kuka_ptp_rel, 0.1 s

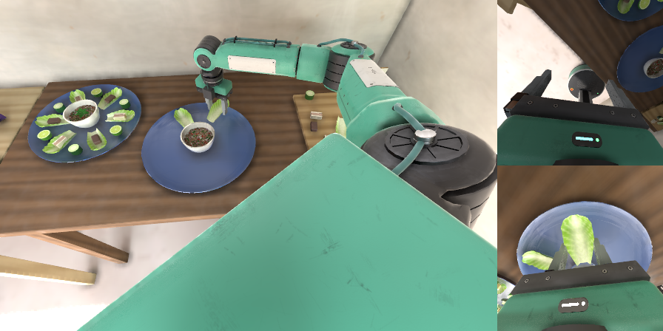R joints 64 49 -73 86 74 -86 99, 640 -346 69, 0 0 -100, -90 -43 0, 49. L joints 104 40 -89 95 101 -98 55, 610 203 350, 0 0 -100, 0 -100 0, 110. Torso joints 686. Head -40 58. Camera 110 -44 642, 40 -34 -85, -64 -77 0

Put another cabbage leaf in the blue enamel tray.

R: PTP_REL {A1 -0.96, A2 -0.48, A3 -0.13, A4 -0.89, A5 -0.62, A6 1.06, A7 -0.30}
R: GRIP(46.9)
